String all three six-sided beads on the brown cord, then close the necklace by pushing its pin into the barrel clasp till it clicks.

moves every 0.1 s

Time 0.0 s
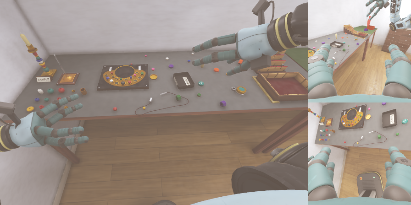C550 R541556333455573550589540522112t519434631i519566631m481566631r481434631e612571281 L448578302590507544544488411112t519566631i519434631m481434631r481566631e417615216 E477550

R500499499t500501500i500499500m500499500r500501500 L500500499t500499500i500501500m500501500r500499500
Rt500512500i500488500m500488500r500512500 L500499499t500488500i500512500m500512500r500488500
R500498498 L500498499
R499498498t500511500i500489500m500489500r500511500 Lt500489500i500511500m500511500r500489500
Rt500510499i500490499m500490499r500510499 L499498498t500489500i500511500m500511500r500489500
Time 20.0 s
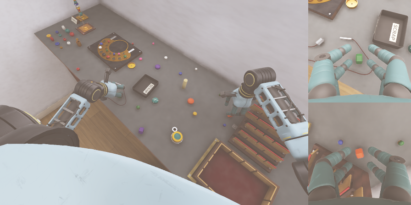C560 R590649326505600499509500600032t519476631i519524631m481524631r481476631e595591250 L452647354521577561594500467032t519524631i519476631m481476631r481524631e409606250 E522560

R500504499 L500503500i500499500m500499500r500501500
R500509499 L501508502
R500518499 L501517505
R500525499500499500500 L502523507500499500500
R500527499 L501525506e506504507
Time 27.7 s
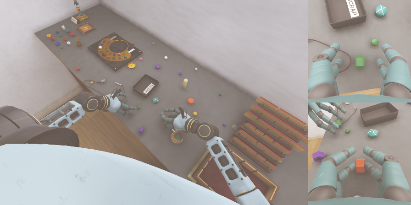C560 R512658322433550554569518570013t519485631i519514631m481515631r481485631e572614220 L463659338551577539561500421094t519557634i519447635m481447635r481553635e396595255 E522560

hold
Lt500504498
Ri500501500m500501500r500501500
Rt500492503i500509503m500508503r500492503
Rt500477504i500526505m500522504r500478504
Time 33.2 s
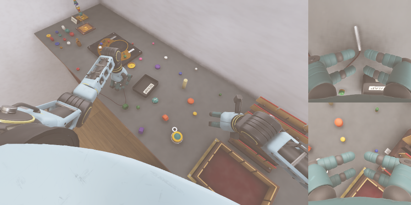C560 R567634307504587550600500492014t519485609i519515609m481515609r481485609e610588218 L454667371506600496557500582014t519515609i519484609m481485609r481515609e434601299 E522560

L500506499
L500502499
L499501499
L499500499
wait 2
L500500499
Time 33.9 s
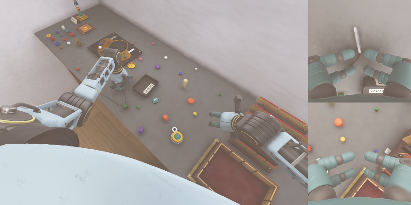C560 R567634306504587550600500492014t519485609i519515609m481515609r481485609e610589218 L454668371506600496557500582014t519515609i519484609m481485609r481515609e434601299 E522560

L500501499
hold
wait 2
L500500499
L500501499
hold
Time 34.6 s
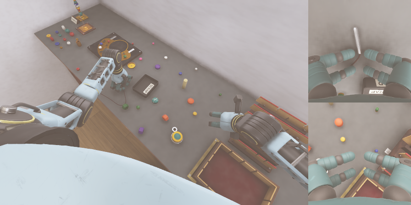C560 R567634307504587550600500492014t519485609i519515609m481515609r481485609e611589218 L454669371506600496557500582014t519515609i519484609m481485609r481515609e435601300 E522560

hold
hold
L500501499
hold
hold
L500501499
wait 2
L500500498t500495500i500505500m500505500r500495500
L500499498
Lt500495500m500505500r500495500e497498501
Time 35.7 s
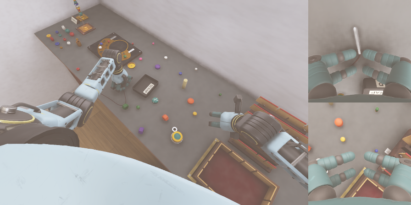C560 R567634307504587550600500492014t519485609i519515609m481515609r481485609e610589218 L454669371505600496557500582008t519511609i519488609m481488609r481512609e435601300 E522560

Lt500495500i500505500m500505500r500495500
L500498499t500495500i500505500m500505500r500495500
Lt500495500i500505500m500505500r500495500
Lt500500499i500501500m500500499r500500499
Lt500499499i500502498m500502498r500498498
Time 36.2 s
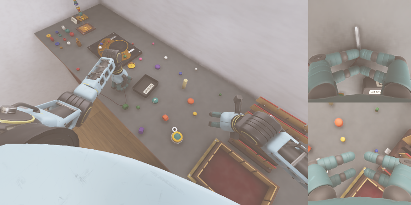C560 R567634307504587550600500492014t519485609i519515609m481515609r481485609e610589218 L454669371506600496557500582000t519506609i519492610m481493609r481507609e434601300 E522560

Lt500499498i500503497m500503497r500497497
Lt500497499i500504497
hold
Lt500498499m500503498r500497498
Lm500504498r500496498
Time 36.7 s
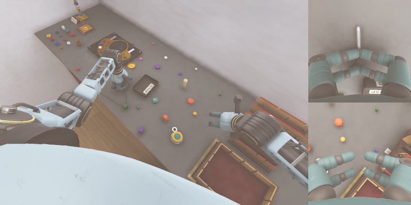C560 R567634307504587550600500492014t519485609i519515609m481516609r481485609e610589218 L454669371506600496557500582000t519506609i519493609m481494608r481506608e434601300 E522560

L499498499t500497498i500505497
L499493499m500505497r500495497
L499485499500502500500
L497472500501512500500
L494463503502525500500
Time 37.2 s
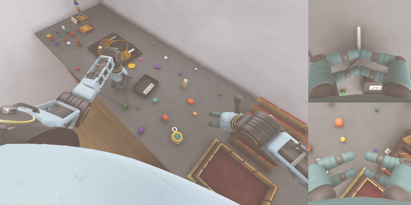C560 R567634306504587550600500492014t519485609i519515609m481515609r481485609e610589218 L454665371505600496560500580000t519506609i519493609m481494608r481506608e432601299 E522560

L489465505503540501500
L486474506503551501500
L486483505503558501500
L487489503503561501500
L490493500503561501500
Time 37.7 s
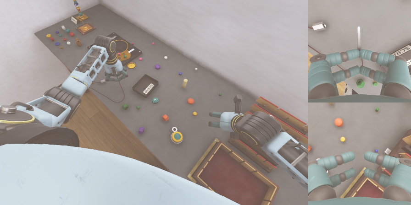C560 R567634307504587550600500492014t519485609i519515609m481516609r481485609e611589218 L449654374502600498596498527000t519506609i519493609m481494608r481506608e425597301 E522560

L493495497502561501500e481489502
L496496493501561501500
L498498491500562501500
L500500488500562500500
L501502486500561500500
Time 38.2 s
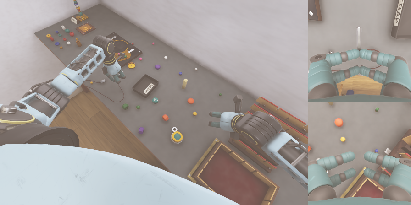C560 R567634307504587550600500492014t519485609i519515609m481515609r481485609e611589218 L447653371499600500573500431000t519506609i519493609m481494608r481506608e417593301 E522560

L501504484500561499500
L501507482499561500500
L501511480499562500500
L500515478499562500500
L499520475499561499500
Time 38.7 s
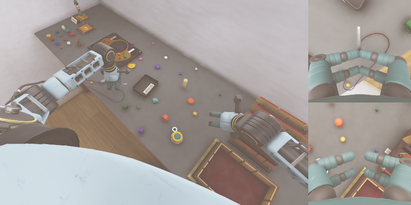C560 R567634307504587550600500492014t519485609i519515609m481515609r481485609e611589218 L447657364499600500488500401000t519506609i519493609m481494608r481506608e410591298 E522560

L499523472499560499500
L501523471500554499500
L502520472500546500500
L505514478500529500500
R501500499 L505508486500514500500
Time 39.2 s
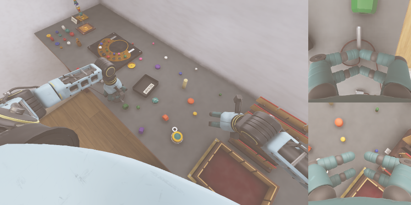C560 R567634307504587550600500492014t519485609i519515609m481515609r481485609e611589218 L448666353500600500423500436000t519506609i519493609m481494608r481506608e404589294 E522560

L504503493
L502500497
hold
hold
hold
L501499498
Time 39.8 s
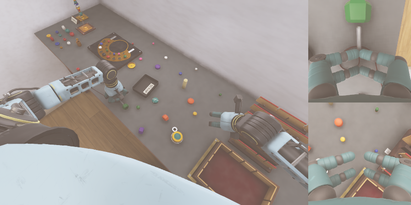C560 R567634307504587550600500492014t519485609i519515609m481515609r481485609e611588218 L449667351500600500421500439000t519506609i519493609m481494608r481506608e404589293 E522560

L502499498
L503499496
L505499494
L508500490
L510500486500501500500
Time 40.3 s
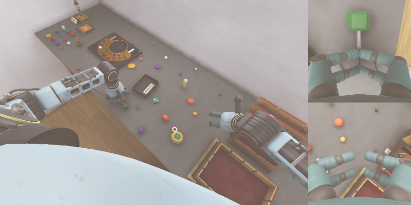C560 R567634307504587550600500492014t519485609i519515609m481515609r481485609e611588218 L451667349500600500421500439000t519506609i519493609m481494608r481506608e404590293 E522560

L512500484
L512499484
L509499488
L506500492
L503500495
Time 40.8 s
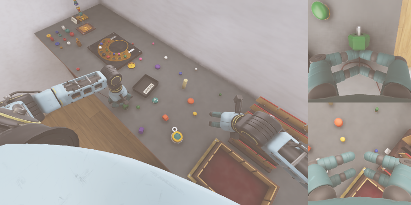C560 R567634307504587550600500492014t519485609i519515609m481515609r481485609e611588218 L455667344500600500421500439000t519506609i519493609m481494608r481506608e403591291 E522560

hold
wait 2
Li500504497m500504497r500496497
Lt500499499i500501499m500501499r500499499
Lt500501500i500499500m500499500r500501500
Lt500504500i500497500m500497500r500503500
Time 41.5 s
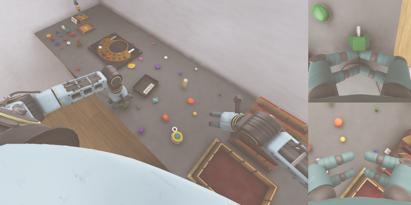C560 R567634307504587550600500492014t519485609i519515609m481515609r481485609e611588218 L455667343500600500421500439000t519506609i519492609m481493609r481507609e403591291 E522560

Lt500506500i500495500m500495500r500505500
Lt500508500i500493500m500493500r500507500
Li500495500
Lt500503500
L500499499
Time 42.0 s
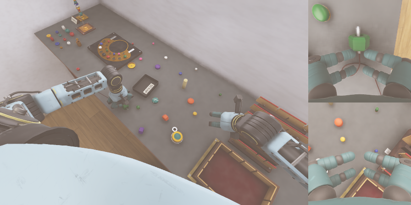C560 R567634307504587550600500492014t519485609i519515609m481515609r481485609e611588218 L455667343500600500421500439013t519515609i519486609m481486609r481514609e403591291 E522560

L500494500
L501489498
L507484490
L515483478
L526487464
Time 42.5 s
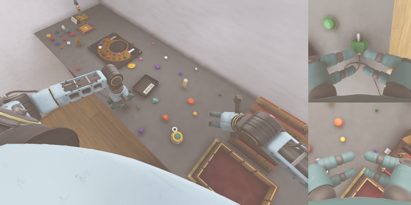C560 R567634307504587550600500492014t519485609i519515609m481515609r481485609e611588218 L459662339500600501421500439013t519515609i519485609m481486609r481514609e402589291 E522560

L533495457
L527508464
L516518478
L506519491
L501515497
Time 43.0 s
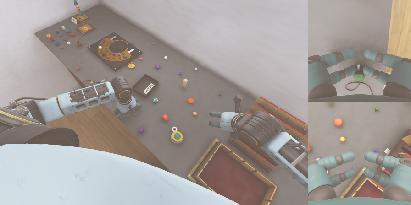C560 R567634307504587550600500492014t519485609i519515609m481515609r481485609e610589218 L467666328500600500421500439013t519515609i519485609m481486609r481514609e404594288 E522560

L500508499
hold
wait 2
Lm500503501r500497501
hold
Lm500506496r500494496
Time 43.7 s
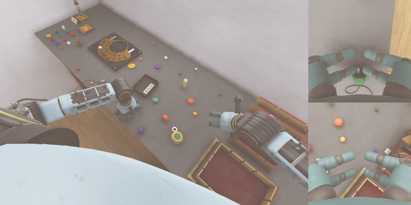C560 R567634307504587550600500492014t519485609i519515609m481515609r481485609e611588218 L467668328500600500421500439013t519515609i519485609m481487609r481513609e405594288 E522560

Lm500506496r500494496
Lm500506496r500494496
Lm500505497r500495497
Lm500505497r500495497
Lm500505496r500495496
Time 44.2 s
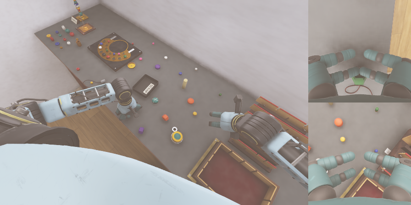C560 R567634307504587550600500492014t519485609i519515609m481515609r481485609e611588218 L467668328500600500421500439013t519515609i519485609m481493606r481507606e405594288 E522560

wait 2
L502499497
L504499494
L509499488
L513499482
L518499474500499500500
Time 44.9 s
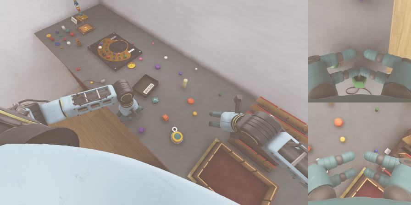C560 R567634307504587550600500492014t519485609i519515609m481515609r481485609e611588218 L469668326500600500421500439013t519515609i519485609m481493606r481507606e405595287 E522560

L522500469500498500500e507508496
L522501468500497500500
L519503471500497500500
L512504480
L505504490
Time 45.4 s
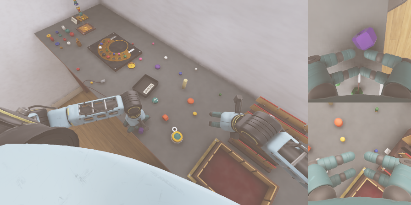C560 R567634307504587550600500492014t519485609i519515609m481515609r481485609e610589218 L478668314500600500423500437013t519515609i519485609m481493606r481507606e408599285 E522560

hold
L500501499
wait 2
Lm500504497r500496497
Lm500501499r500499499
Lt500501500i500499500m500499500r500501500
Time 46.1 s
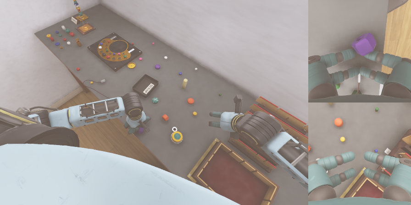C560 R567634307504587550600500492014t519485609i519515609m481515609r481485609e611589218 L479669312500600500423500436013t519515609i519485609m481493606r481507606e409600284 E522560

Lt500504500i500496500m500497500r500503500
Lt500506500i500494500m500494500r500506500
Lt500504500i500496500m500490502r500510502
Lm500491502r500510502
Li500499500m500493502r500507502
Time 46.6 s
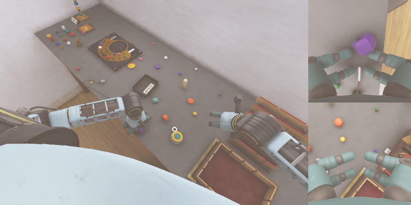C560 R567634307504587550600500492014t519485609i519515609m481515609r481485609e611589218 L479669312500600500423500436023t519520609i519481609m481485607r481515607e409600284 E522560

Lm500496502r500504502
L499495500
L498488501
L496477504500499500500
L492469509500496500500m500499500r500501500
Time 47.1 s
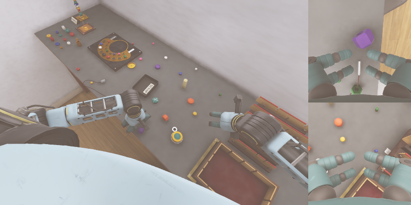C560 R567634307504587550600500492014t519485609i519515609m481515609r481485609e610589218 L478666313500600500423500436024t519520609i519480609m481481609r481519609e408598285 E522560

L479471522500489500500
L467479535500482501500
L457488544499476501500
L453493549500474501500
L452495550500473501500
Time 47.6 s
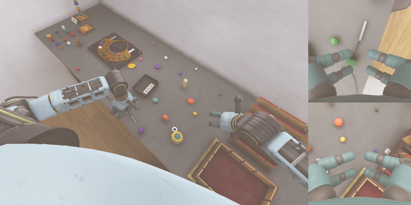C560 R567634307504587550600500492014t519485609i519515609m481515609r481485609e611588218 L462657330499600499446499416024t519520609i519480609m481480609r481520609e401591287 E522560

L452495551501473502500
L453495550501472502500
L452495550501472502500
L452495550501472502500
L452495550501473502500
